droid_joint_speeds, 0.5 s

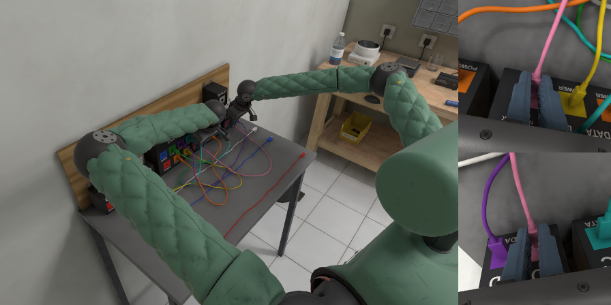R joints 100 34 -114 83 -89 55 -151, 970 -174 45, 32 13 -94, -36 93 0, 10. L joints 101 22 -112 90 -101 72 -88, 896 20 49, 32 12 -94, -36 93 0, 10. Torso joints 588. Camera -11 442 875, 64 -40 -65, -50 -86 3

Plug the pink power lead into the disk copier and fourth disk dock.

[-0.01, -0.06, -0.03, -0.08, 0.01, -0.04, -0.02, 1.00, -0.02, 0.00, 0.00, -0.06, -0.01, -0.03, -0.05, 1.00, 0.001]
